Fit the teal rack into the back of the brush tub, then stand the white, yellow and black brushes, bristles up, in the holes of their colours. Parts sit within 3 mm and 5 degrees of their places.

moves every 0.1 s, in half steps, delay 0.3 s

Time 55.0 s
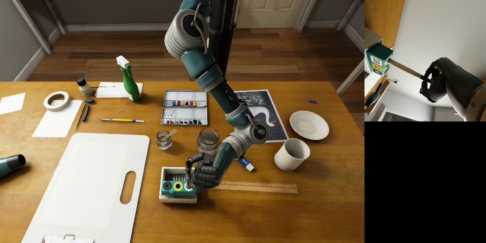C553 R497623302400508498501494400001t518534606i519556608m506544565r490542558l478541552e500571377

R500502502
R500500504
hold
hold
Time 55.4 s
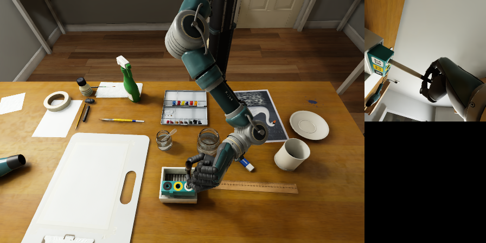C553 R497624302400508498501494400001t518534606i519556608m506544565r490542558l478541552e501572377

hold
R500498502
hold
R500498502
Rt500502499i500496498
Rt500501500i500499500
Rt500499500i500501500
Rt500499500i500501500
Rt500498500i500502499
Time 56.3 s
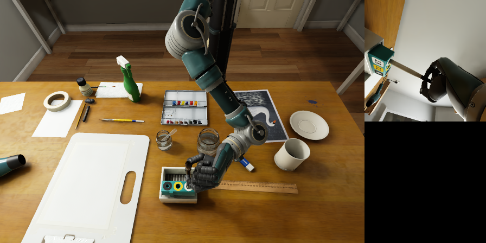C553 R497624302400508498501494400001t517534606i519556608m506544565r490542558l478541552e501572377

Rt500497500i500502500
Rt500494500i499507500m500500501r500500501l500500501
Rt500494500i499509500m500499505r500500503l500500503
Rt500497500i499507499m500500506r500499504
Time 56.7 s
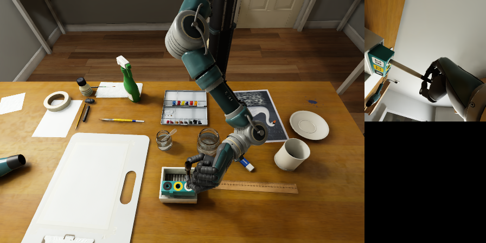C553 R497624302400508498501494400005t517532606i518559608m506544565r490542558l478541552e501572377

Rm500500506r500500504l500500503
Rm500500504r500500502
R504498502m500500503r500500502l500500502
R510498503r500500502
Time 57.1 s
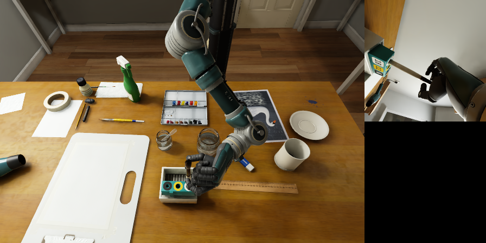C553 R497624302400508498501494400014t517527606i517567608m506544571r490541562l478541556e501572377

R516498503e516498493
R522498503m500500501r500499502l500499501
R526496503
R528498505
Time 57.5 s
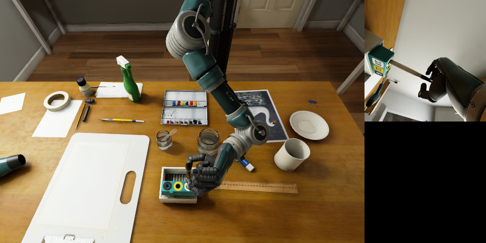C553 R498624302400508498501494400014t517527606i517567608m506544574r490542564l478541558e502571377

R524498505l501499501
R518498505
R510498503
hold
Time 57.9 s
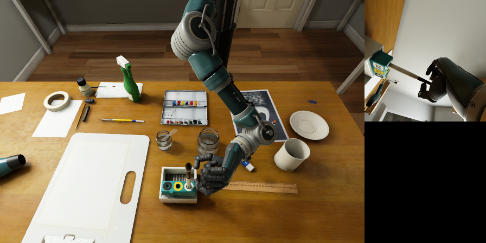C553 R504624302400508498501494400014t517527606i517567608m506544574r490541565l478540559e506572376

hold
hold
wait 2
R509496514502492498500
R515494523502484498500
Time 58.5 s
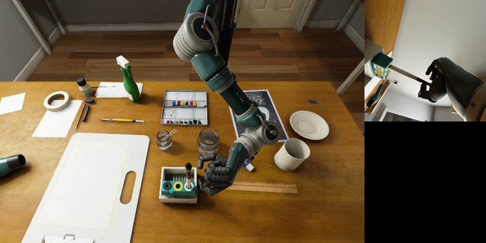C553 R505624302400508498501494400014t517527606i517567608m506544574r490541566l479539559e506572375

R514488535502474496500
R510484542502468496500
R502480546502466496500
R494478546502466498500
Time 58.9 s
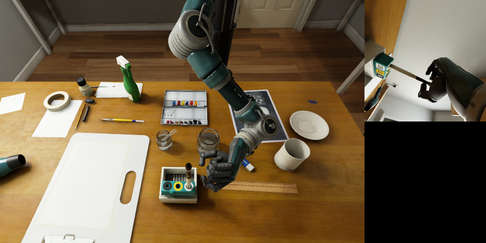C553 R507623305401509488512495401014t517527606i517567608m506544574r490541566l479539559e500570377

R482476547502464500500
R468478544502464500500
R450484539500464500500
R435490529498466502500
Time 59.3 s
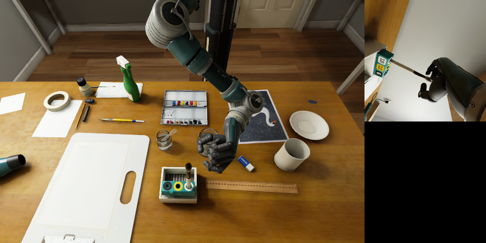C553 R506619314409512460540496408014t517527606i517567608m506544574r490541566l479539559e484563383

R433498518496470502500
R440504507494474502500
R454506500496478502500
R470504498498484500500
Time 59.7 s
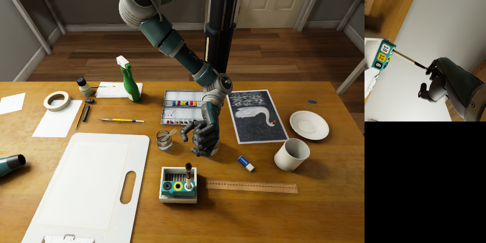C553 R495617319420510441558495419014t517527606i517567608m506544574r490541566l479539559e467556396

R484500499498492500500
hold
R500498502
hold
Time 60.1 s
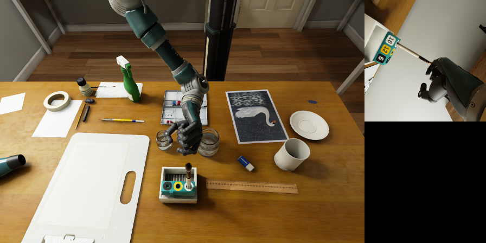C553 R488618318427508432568494427014t517527606i517567608m506544574r490541566l479539559e462553401

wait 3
R530496504502510500500
R560494503504522502500e546520452
R580496492504532502500
R579498478504538502500
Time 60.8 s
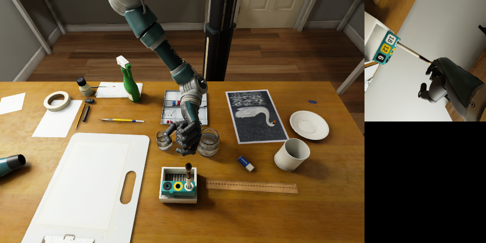C553 R488618318427508433567494426014t517527606i517567608m506544574r490541566l479539559e463554400

R564504469502542502500
R546506464500542500500
R528510460498542500500
R516514461496540500500
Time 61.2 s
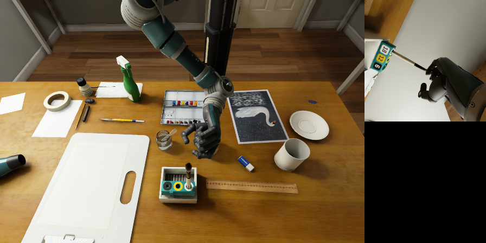C553 R503618315413509452548497412014t517527606i517567608m506544574r490541566l479539559e479561385

R508516462496538500500e585532470
R498518464496534502500e575528480
R491514472496526502500e559526487
R483512481496518500500e540520494
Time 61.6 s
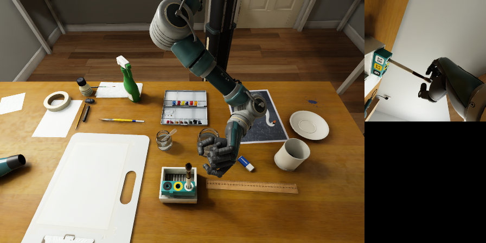C553 R508621307402509480519496402014t517527606i517567608m506544574r490541566l479539559e497568377

R477504489498510500500
R476500495502504500500
R474500499504500500500
R476498499504498500500
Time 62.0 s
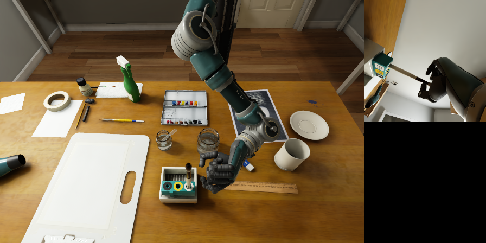C553 R505624302400508498501494400014t517527606i517567608m506544574r490541566l479539559e506572375

R478498499504498500500
R478498499
R484498501502500500500
R490498501
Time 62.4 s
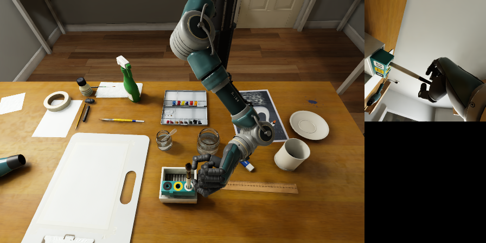C553 R500624301400508499501496400014t517527606i517567608m506544574r490541566l479539559e503571376

hold
hold
R500498504
hold
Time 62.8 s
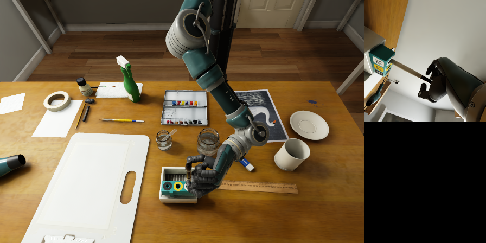C553 R497624301400508499501498400014t517527606i517567608m506544574r490541566l479539559e501571376

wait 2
Rt500505500i500495500
hold
Ri501495500
Rt500502500i501495500
Ri501495500
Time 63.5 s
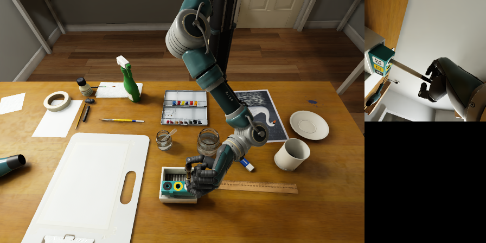C553 R496625301400508499501498400009t517530606i518564608m506544574r490541566l479539559e501571376

Rt500502500i500495500
Rt500503500i500495500
Rt500503500i500495500
Rt500500499i500499499
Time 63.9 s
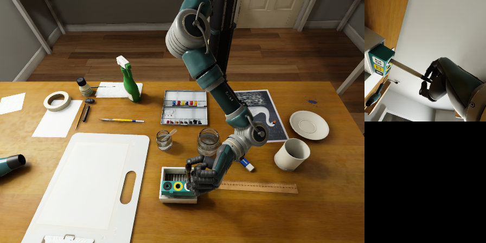C553 R496625301400508499501498400003t517533607i518558608m506544574r490541566l479539559e501571376

Rt501502498i501497498m500500498r500500498l500500499
Ri501497497m500500497r500500497l501500497
Rt501504498i501496498m500500497
Rm500500497r500500497l501500497
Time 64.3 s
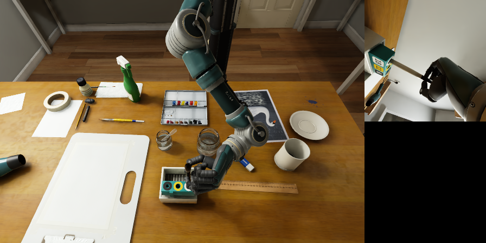C553 R496625301400508499501498400002t517533606i519556608m506544574r490541565l479539559e501571376

Rt500503499m500500497r500500497
Rm500500497l500500498
Rm500500497r500500497l500501498
R500498504
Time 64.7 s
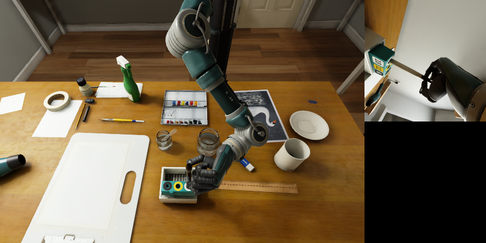C553 R496624301400508499501498400001t518534606i519556608m507544570r490540561l479539555e501571376

R500496506498500500500m500500497r499501498l500501499
R500494508
R500494508496500500500
R500494508m500501499r500501499l500501499
R500496508496500502500
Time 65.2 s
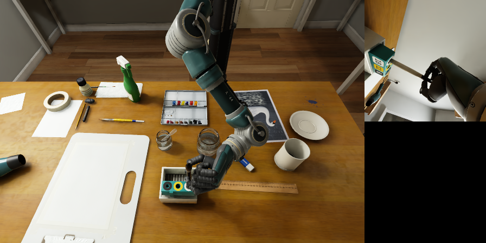C553 R496624301400508499501497400001t518534606i519556608m507544566r490541558l479540553e501570377

R500496506496500502500
R502500506496500500500
hold
R502502504
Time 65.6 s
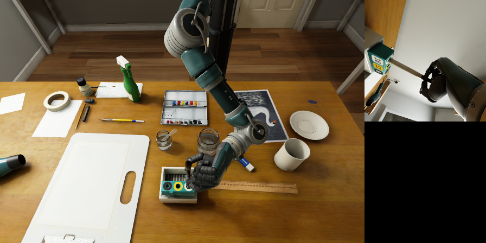C553 R496624302400507498501495400001t518534606i519556608m507545564r490542558l478541552e500570377

R500502502
hold
hold
hold
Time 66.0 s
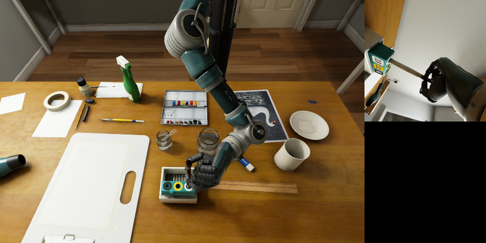C553 R497624302400507498501494400001t518534606i519556608m507545564r490542557l478541552e501571377

hold
R500498502
R500498500
hold
R500498502i500497499
Rt500501500i500499500
Rt500499500i500501500
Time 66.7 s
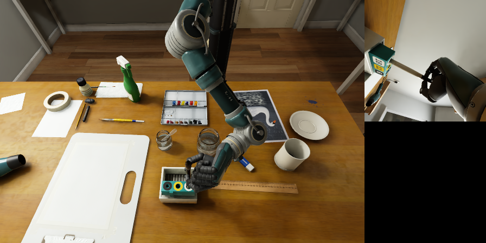C553 R496624302400507499501494400001t518534606i519556608m507545564r490542557l478541552e501571377

Rt500498500
Rt500498500i500502499
Rt500497500i500502499
Rt500494501i499507500m500500502r500500501l500499501
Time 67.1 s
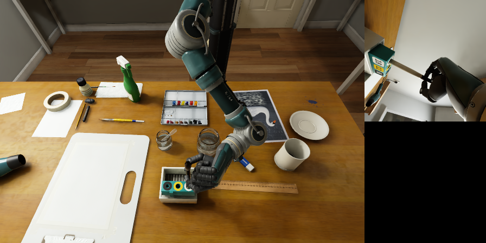C553 R496625302400507498501494400003t517533606i519558608m507545564r490542557l478541552e501571377

Rt500495500i499508500m500499505r500498503l500499504
Rm500500506r500499506
Rm500500506l500500503
Rm500500505r500500504
R504498504l500500502
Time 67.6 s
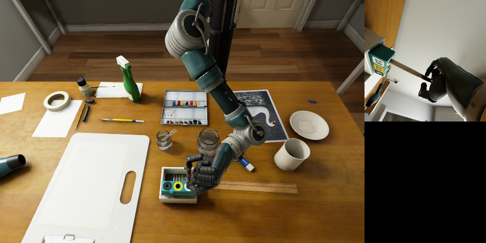C553 R496625302400507498501494400013t517527607i518565607m507544568r490540560l478540555e501571377

R510498503r500500502
R516498503
R522498503r500500501
R526498505l501499501
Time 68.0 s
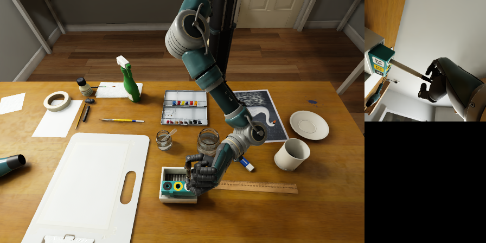C553 R497625302400507498501494400014t518527606i518567607m507544574r490540565l478540557e501571377

R528498505l501499502
R524498505l501499501
R518498503
R510498503
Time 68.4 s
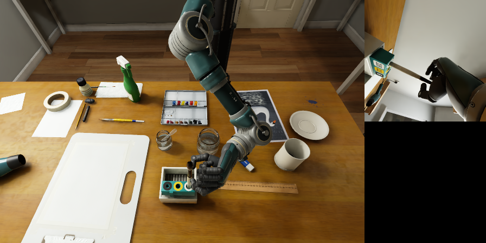C553 R501625302400507498501494400014t518527606i518567607m507544574r490540566l478540559e504572376

hold
hold
hold
hold
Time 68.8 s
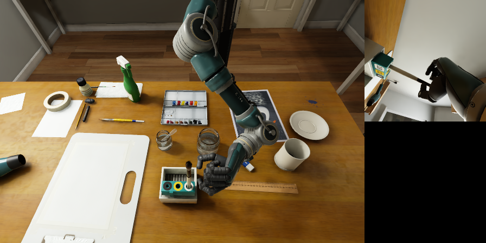C553 R505625302400507498501494400014t518527606i518567607m507544574r490540566l479539559e506573376

hold
R509492512502492498500
R515486523504484496500
R514482535504476494500
